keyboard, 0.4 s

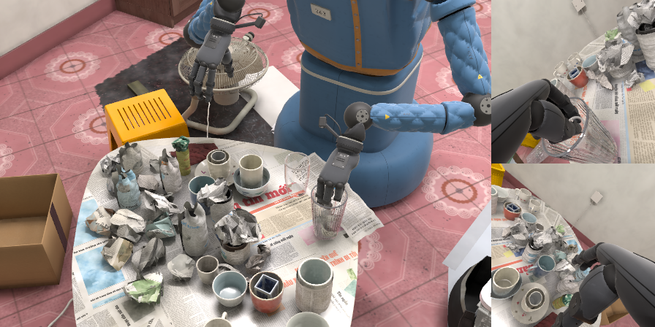R -98 862 1235, 0 100 0, -55 0 -83, 96, tips 17 -13 122, 29 106 123, 6 107 125, -18 107 121. L 171 1041 983, -7 99 -13, 47 15 87, 0, tips 17 -42 123, 24 -56 125, 6 -53 125, -14 -43 57. Camera 1160, -2 68 73, 100 3 0

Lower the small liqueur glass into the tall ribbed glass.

L> z3 thumb 0 7 1 index 0 -5 1 middle 0 -5 1
